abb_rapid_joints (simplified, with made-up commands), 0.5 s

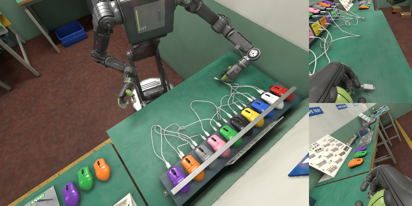R joints -20 25 -24 127 -54 -67 150, 409 -257 102, 92 16 -35, 17 -99 -1, 10, tips 18 29 106, 18 64 107, 6 43 74, -10 40 66, -22 39 60. L joints 17 50 -11 69 97 -91 -54, 376 378 22, -40 -30 -87, -60 80 1, 9, tips 18 -30 106, 18 -64 107, 6 -44 74, -10 -41 66, -21 -39 60. Torso joints 455. Base. Camera 841 -229 855, -47 13 -87, 35 93 -5
T_ROB_R: MoveAbsJ [-19.6,24.6,-23.6,127.4,-54.5,-66.5,150.2], v10, fine, tool0;
T_ROB_R: g_MoveTo 9.6;
T_ROB_R: Set_thumb [17.5,29.2,105.9];
T_ROB_R: Set_index [18.1,64.0,107.2];
T_ROB_R: Set_middle [6.0,43.5,74.4];
T_ROB_R: Set_ring [-9.8,40.5,66.1];
T_ROB_R: Set_little [-21.7,39.2,59.9];
T_ROB_L: MoveAbsJ [16.6,50.5,-10.7,68.8,97.0,-91.1,-53.9], v10, fine, tool0;
T_ROB_L: g_MoveTo 9.3;
T_ROB_L: Set_thumb [17.5,-29.7,105.9];
T_ROB_L: Set_index [17.9,-64.3,107.4];
T_ROB_L: Set_middle [6.2,-43.7,74.0];
T_ROB_L: Set_ring [-9.6,-40.5,65.9];
T_ROB_L: Set_little [-21.3,-39.0,59.5];
Set_torso [455.1];
Set_base [0.0,0.0,0.0];

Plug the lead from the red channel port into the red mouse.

T_ROB_R: MoveAbsJ [-19.5,24.6,-23.6,127.6,-54.4,-66.7,150.0], v10, fine, tool0;
T_ROB_R: g_MoveTo 9.8;
T_ROB_R: Set_thumb [17.5,29.0,106.0];
T_ROB_R: Set_index [18.0,64.1,107.2];
T_ROB_R: Set_middle [6.0,43.5,74.5];
T_ROB_R: Set_ring [-9.6,40.5,65.9];
T_ROB_R: Set_little [-21.2,39.3,59.5];
T_ROB_L: MoveAbsJ [16.3,48.5,-7.3,69.1,94.1,-93.3,-53.3], v30, fine, tool0;
T_ROB_L: g_MoveTo 9.1;
T_ROB_L: Set_thumb [17.5,-30.4,105.7];
T_ROB_L: Set_index [17.9,-64.4,107.4];
T_ROB_L: Set_middle [6.1,-43.5,73.2];
T_ROB_L: Set_ring [-9.6,-40.5,66.0];
T_ROB_L: Set_little [-20.8,-39.2,59.0];
Set_torso [453.9];
Set_base [0.0,-0.1,0.0];
